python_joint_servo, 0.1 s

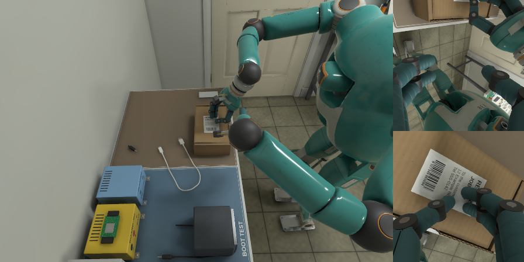R joints 88 32 -68 99 -129 93 -39, 528 -7 87, 44 -5 -90, 46 -84 27, 8, tips 0 -13 145, 12 11 146, -12 12 147. L joints 63 64 -31 101 -64 82 -46, 451 147 191, -15 -68 -71, 3 -73 69, 59, tips 0 39 145, 12 -38 147, -12 -38 146. Torso joints 452. Base. Camera 573 642 763, 4 -65 -76, -100 0 -5
right.servo_j([1.531, 0.552, -1.182, 1.735, -2.254, 1.620, -0.684])
right.gripper.move(0.008)
right.move_thumb(0.000, -0.013, 0.145)
right.move_index(0.012, 0.011, 0.146)
right.move_middle(-0.012, 0.012, 0.147)
left.servo_j([1.095, 1.122, -0.548, 1.757, -1.115, 1.435, -0.805])
left.gripper.move(0.059)
left.move_thumb(0.000, 0.039, 0.145)
left.move_index(0.012, -0.038, 0.147)
left.move_middle(-0.012, -0.038, 0.146)
torso.move(0.452)
base.move(0.000, 0.000, 0.000)

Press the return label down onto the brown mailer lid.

right.servo_j([1.523, 0.551, -1.189, 1.730, -2.264, 1.609, -0.684])
right.move_index(0.012, 0.012, 0.146)
left.servo_j([1.097, 1.120, -0.549, 1.754, -1.115, 1.436, -0.806])
left.gripper.move(0.060)
left.move_thumb(0.000, 0.039, 0.146)
